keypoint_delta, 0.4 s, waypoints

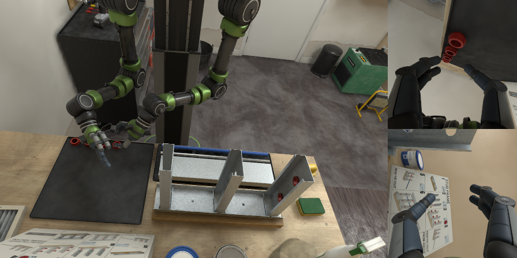R -224 667 420, 59 -16 -79, 0 -98 20, 66, tips 0 -42 146, 12 41 147, -12 41 147. L -250 821 610, -76 65 6, 14 25 -96, 44, tips 0 31 146, 12 -30 146, -12 -30 147. Base. Camera 1801, 8 76 64, 99 -10 0

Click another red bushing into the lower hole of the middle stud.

R502500501500504500500495502t500500500i500500500m500500500 L486548510502499495506511489t500499500i500500500m500501500
